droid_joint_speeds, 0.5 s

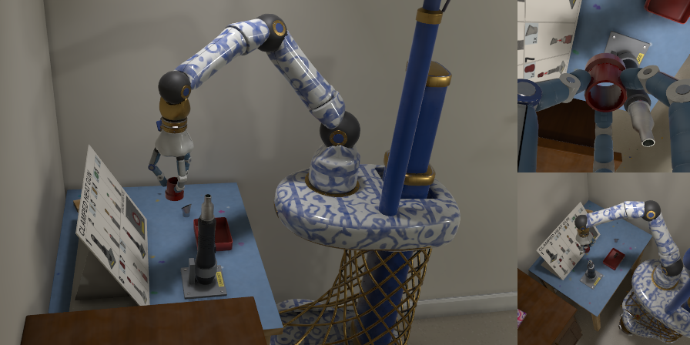R joints 19 37 58 89 -33 72 -127, 520 165 278, 1 -1 -100, -99 15 -1, 32, tips 0 -22 146, 22 13 146, -21 12 146. Torso joints 523. Base. Camera 528 1419 1026, -15 -86 -49, -99 13 7

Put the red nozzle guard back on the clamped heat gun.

[0.08, -0.14, 0.43, 0.15, 0.03, 0.15, -0.85, 0.88, 0.000, 0.000, 0.000, 0.000, 0.000, 0.000, 0.000, 0.000, 0.000, 0.000, 0.000, 0.000, 0.000]
